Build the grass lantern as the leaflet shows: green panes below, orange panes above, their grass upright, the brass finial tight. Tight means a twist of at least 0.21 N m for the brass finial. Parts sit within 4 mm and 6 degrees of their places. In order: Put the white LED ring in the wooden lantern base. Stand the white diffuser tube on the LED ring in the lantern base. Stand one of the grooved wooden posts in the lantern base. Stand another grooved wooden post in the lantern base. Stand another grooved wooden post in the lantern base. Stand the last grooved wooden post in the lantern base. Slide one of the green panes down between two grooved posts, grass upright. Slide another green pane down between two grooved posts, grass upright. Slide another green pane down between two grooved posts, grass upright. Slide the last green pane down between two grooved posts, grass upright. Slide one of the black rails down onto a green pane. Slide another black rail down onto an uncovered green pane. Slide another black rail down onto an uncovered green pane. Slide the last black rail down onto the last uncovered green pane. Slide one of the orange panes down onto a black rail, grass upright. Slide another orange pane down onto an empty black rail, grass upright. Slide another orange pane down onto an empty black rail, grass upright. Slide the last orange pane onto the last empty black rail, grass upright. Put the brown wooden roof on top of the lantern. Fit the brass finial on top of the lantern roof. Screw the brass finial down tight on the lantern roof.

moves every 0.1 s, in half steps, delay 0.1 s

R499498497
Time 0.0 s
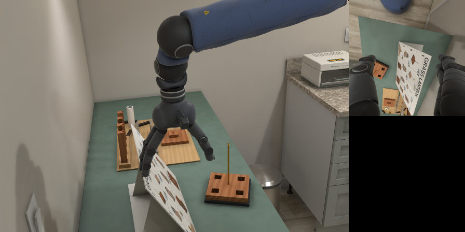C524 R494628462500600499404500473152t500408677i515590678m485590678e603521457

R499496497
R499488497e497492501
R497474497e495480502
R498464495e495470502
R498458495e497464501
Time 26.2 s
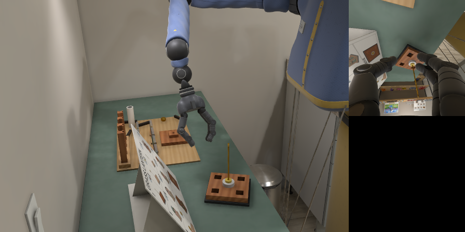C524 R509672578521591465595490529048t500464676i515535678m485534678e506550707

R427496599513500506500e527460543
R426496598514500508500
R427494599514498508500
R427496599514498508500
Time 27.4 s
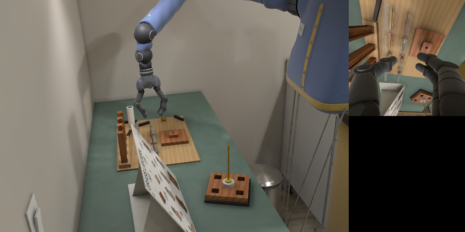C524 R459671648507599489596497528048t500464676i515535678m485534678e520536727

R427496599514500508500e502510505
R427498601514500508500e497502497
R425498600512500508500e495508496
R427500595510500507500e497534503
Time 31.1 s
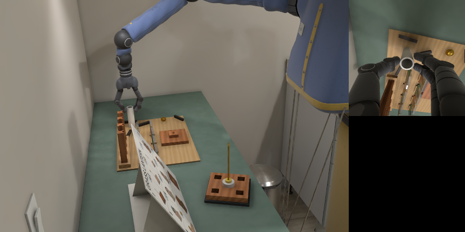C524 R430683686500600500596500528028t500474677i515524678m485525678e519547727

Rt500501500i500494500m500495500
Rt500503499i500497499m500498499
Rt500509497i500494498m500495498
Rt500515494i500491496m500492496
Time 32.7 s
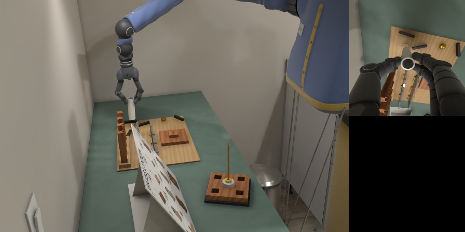C524 R435667678499600500596500528023t500476676i515521678m485522678e523537730

R572460403
R573466401e491484485
R573470401e488484482
R575470400e486488478
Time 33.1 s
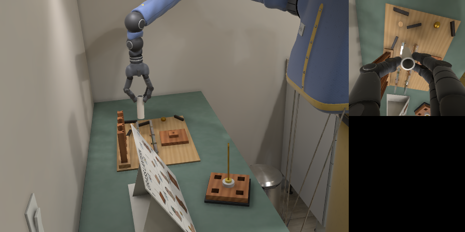C524 R451659657499600501596501527023t500476676i515521678m485522678e522532729

R575470400e483490475
R573470399e479488469
R573470399e475490463
R576470398499500497500e474490460
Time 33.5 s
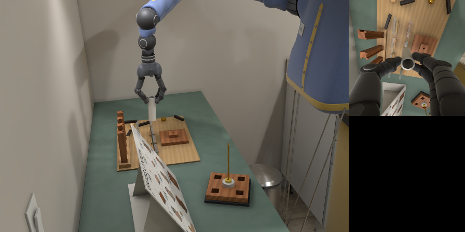C524 R467653635499600501596501527023t500476676i515521678m485522678e517529721

R575472400e473486453
R573472399e471486448
R573472399498500499500e471478441
R576470398e474450425
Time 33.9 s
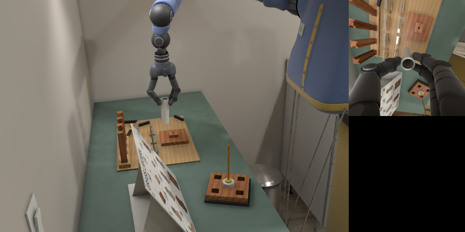C524 R483647614499600501596501527023t500476676i515521678m485522678e511524708

R575470400499500497500e475450419
R575470400e474472421
R575470400e474482421
R574470402e476484417
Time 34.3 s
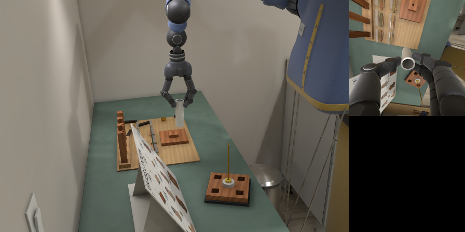C524 R501640589499600501596501527023t500476676i515521678m485522678e505514688

R573470401e477484413
R575472400e480484408
R575472400498500499500e485486406
R575472400e488486403
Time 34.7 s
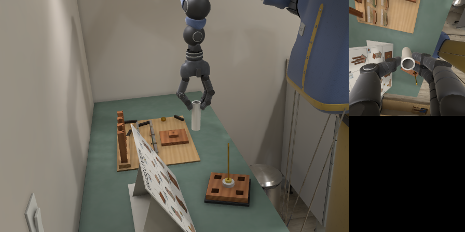C524 R515635570499600501596501527023t500476676i515521678m485522678e500510665

R574474402e492488400
R571482405e495496399
R567490409e497502404
R553504430e498506425
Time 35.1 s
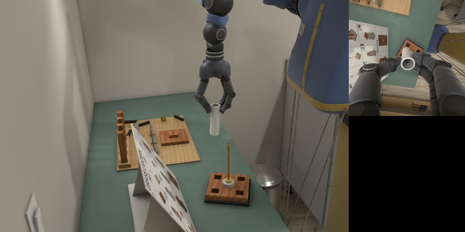C524 R531630548499600501596501527023t500476676i515521678m485522678e499507641

R536524453
R520556476
R507584494
R502606501
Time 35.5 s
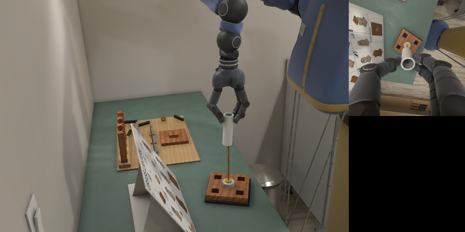C524 R537639539499600501596500527023t500476676i515521678m485522678e497516630

R502614501498500499500e481584485
R503604497
R505586498
R504558500
